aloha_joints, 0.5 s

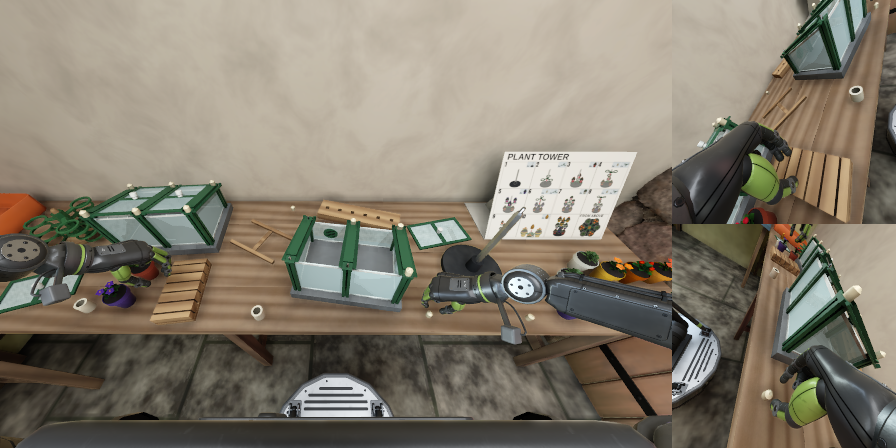R joints 61 80 -99 117 95 -28 -44, 324 -263 55, 0 0 -100, 40 92 0, 14, tips 15 26 124, 15 68 126, 7 44 74, -10 41 66, -21 39 59. L joints 84 97 -104 102 117 -43 -53, 368 451 142, 0 0 -100, -76 65 0, 29, tips 15 -25 124, 24 -69 126, 6 -69 125, -10 -40 66, -21 -39 60. Torso joints 442. Base. Head 0 49. Camera 99 1 649, 66 0 -75, 0 -100 0
[1.458, 1.686, -1.808, 1.774, 2.043, -0.747, -0.923, 0.30, 0.015, -0.025, 0.124, 0.024, -0.069, 0.126, 0.006, -0.069, 0.125, -0.010, -0.040, 0.066, -0.021, -0.039, 0.060, 1.072, 1.394, -1.727, 2.050, 1.662, -0.495, -0.771, 0.15, 0.015, 0.026, 0.124, 0.015, 0.068, 0.126, 0.007, 0.044, 0.074, -0.010, 0.041, 0.066, -0.021, 0.039, 0.059, 0.442, 0.000, 0.000, 0.000, -0.001, 0.851]

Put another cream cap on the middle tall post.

[1.458, 1.685, -1.808, 1.774, 2.044, -0.747, -0.924, 0.30, 0.015, -0.025, 0.125, 0.024, -0.069, 0.126, 0.006, -0.069, 0.125, -0.010, -0.039, 0.066, -0.021, -0.039, 0.060, 1.009, 1.339, -1.747, 1.979, 1.664, -0.425, -0.812, 0.15, 0.015, 0.026, 0.125, 0.015, 0.067, 0.126, 0.006, 0.044, 0.074, -0.010, 0.041, 0.066, -0.021, 0.039, 0.059, 0.442, 0.000, 0.000, 0.000, 0.000, 0.851]
